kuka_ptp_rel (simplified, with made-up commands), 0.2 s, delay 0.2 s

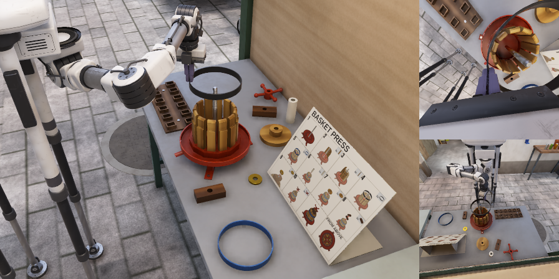R joints 68 101 -76 122 107 -96 -5, 630 -36 1065, 0 1 -100, 88 -48 -1, 2. Torso joints 684. Base. Camera 292 -1204 1798, 25 72 -64, 94 -34 -1

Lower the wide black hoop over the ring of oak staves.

PTP_REL {A1 0.12, A2 -2.01, A3 -3.19, A4 1.02, A5 -3.55, A6 1.61, A7 0.46}
GRIP(0.2)
